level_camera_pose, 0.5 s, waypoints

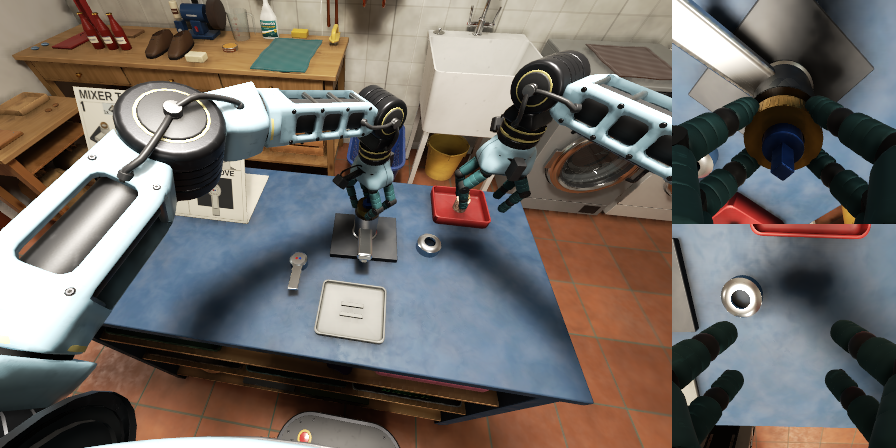R 285 392 380, 0 100 0, 99 0 -11, 57, tips 18 -37 131, 19 37 132, -19 37 131, -19 -36 131. L 71 459 424, 0 100 -1, -59 1 81, 27, tips 20 20 129, 19 -23 130, -19 -22 130, -19 21 130. Base. Head 9 51. Camera 1433, 0 78 63, 100 0 0
R571598345500600500599500489057t500500500i500500500m500500500r500500500 L518615356500600499441501581027t500500500i500500500m500500500r500500500 B500500500 E500500

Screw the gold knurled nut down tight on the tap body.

R571598345500600500599500489058 L518615356500600499556501583012t499475487i500542475m500541475r500459475
